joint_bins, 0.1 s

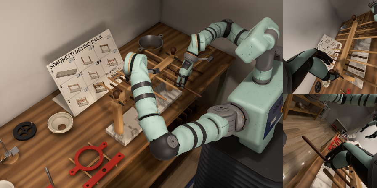R joints 90 39 -57 117 111 -71 25, 350 81 248, -2 10 -99, -3 99 11, 5, tips 13 33 105, 19 51 107, 2 51 107. L joints 80 104 -39 109 140 -90 31, 440 332 386, 0 0 -100, -87 50 0, 35, tips 12 -16 105, 18 -63 105, 4 -63 105. Torso joints 221. Base. Camera -174 992 1250, 45 -53 -72, -76 -65 1

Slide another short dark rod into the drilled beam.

127 128 129 127 129 128 126 0 128 128 128 128 128 128 128 128 128 128 128 128 128 128 128 128 109 128 128 128 128 128 128 128 128 128 128 128 128 128
